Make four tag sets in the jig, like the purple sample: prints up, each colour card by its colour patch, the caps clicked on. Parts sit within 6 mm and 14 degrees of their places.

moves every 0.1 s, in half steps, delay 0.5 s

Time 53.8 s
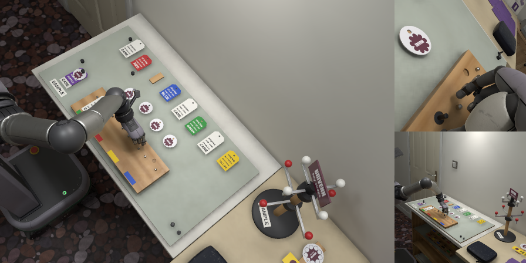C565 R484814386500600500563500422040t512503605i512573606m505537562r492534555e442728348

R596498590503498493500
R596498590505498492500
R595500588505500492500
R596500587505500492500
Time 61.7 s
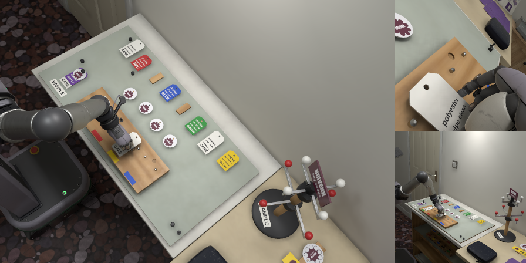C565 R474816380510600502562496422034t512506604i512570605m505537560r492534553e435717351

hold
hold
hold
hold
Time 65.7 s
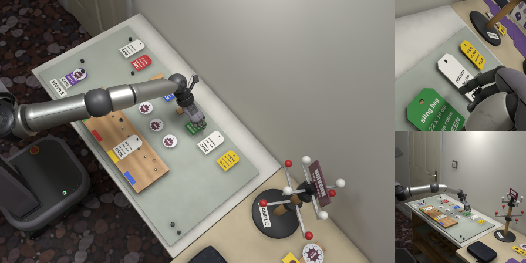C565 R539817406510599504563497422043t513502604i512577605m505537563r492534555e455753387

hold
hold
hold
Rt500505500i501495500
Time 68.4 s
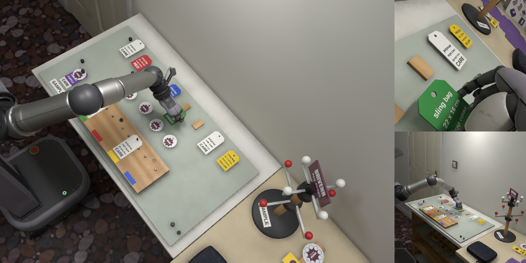C565 R515811409510599505563497422034t513507604i513570605m505537560r492534554e449731378

R350500522
R350500522
R350500522
R355500522
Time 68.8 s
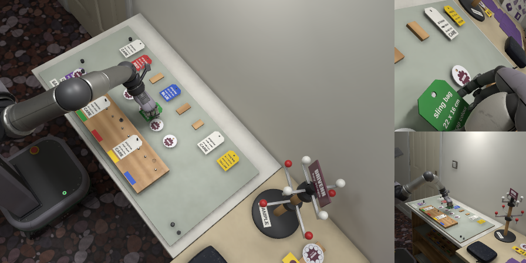C565 R492811413511599505563497422034t513507604i513570605m505537560r492534554e443722377

R364502518
R386504517
R410506514
R442506509
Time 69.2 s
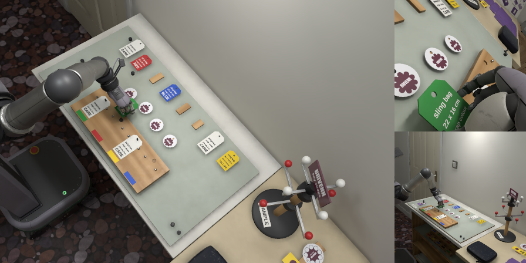C565 R469811416510599505563497422034t513507604i513570605m505537560r492534554e437716380

hold
hold
hold
hold
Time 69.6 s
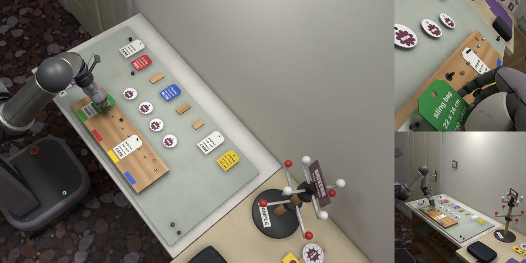C565 R448811419511599505563497422034t513507604i513570605m505537560r492534554e432713386

hold
hold
hold
R499500503
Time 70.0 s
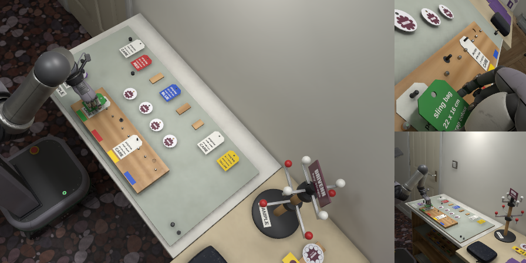C565 R441812420510599504563497422034t513507604i513570605m505537560r492534554e431713390

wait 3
R507508508496500500500
R515514514491498501500
R518522515488498500500
R517522513488498500500
R512522504
R506518499
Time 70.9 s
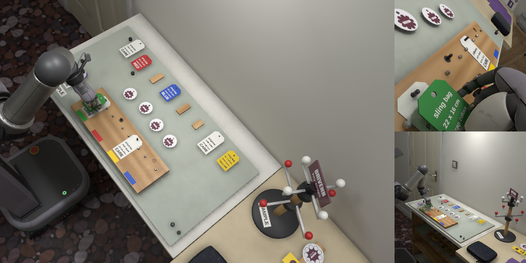C565 R441812420510599504563497422034t513507604i513570605m505537560r492534554e431713390

R502516496
R501514497
R499512498
hold
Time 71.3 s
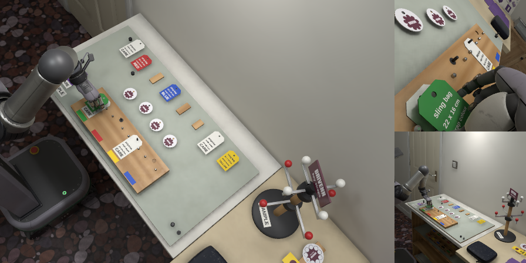C565 R444815422510600499563493423034t513507604i513570605m505537560r492534554e432715394

R498502501
hold
hold
R498486501
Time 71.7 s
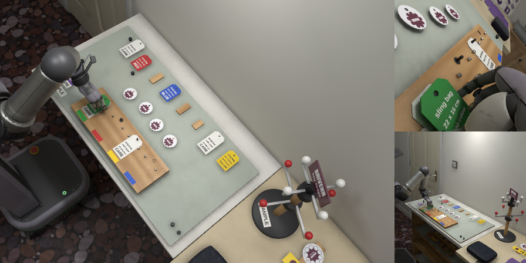C565 R445818422509600498563492423034t513507604i513570605m505537560r492534554e433717396

R497470499
R497452499502500496500
R495442499504500495500
R491446496505500492500
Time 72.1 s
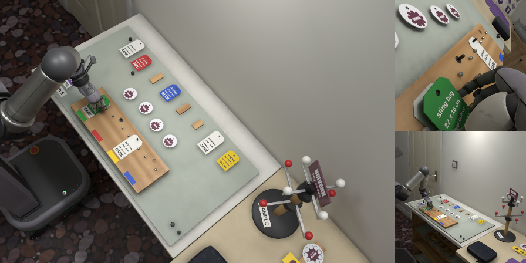C565 R444818422509600498564493423034t513507604i513570605m505537560r492534554e433718397

R488458496
R489476497502500496500
hold
R496494500
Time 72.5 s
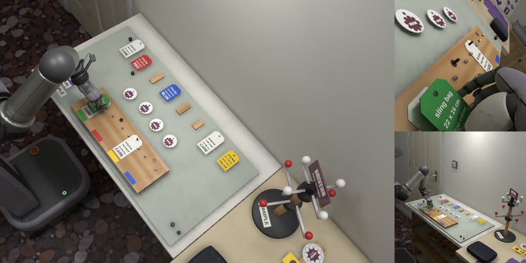C565 R445814422510599499563493423034t513507604i513570605m505537560r492534554e432716394

hold
hold
hold
R501518506499500505500
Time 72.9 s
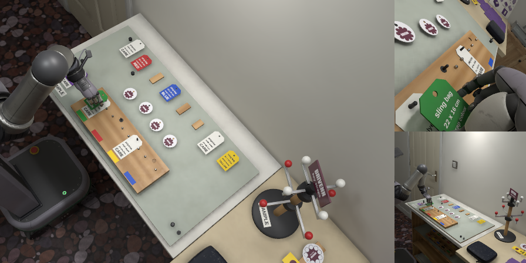C565 R443808421513599501563492423034t513507604i513570605m505537560r492534554e430712390

R505534513496500509500
R507546515496502512500
R507546512496502512500
R505536504
R505526497
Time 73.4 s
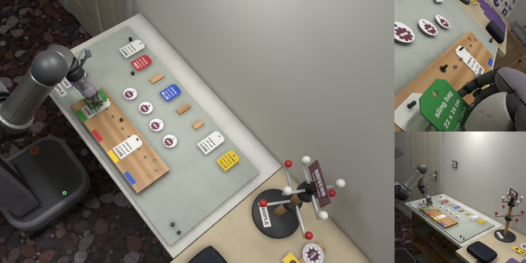C565 R443807421513599501563492423034t513507604i513570605m505537560r492534554e429711389

R501518495
R499514498
R497514499
R498512501
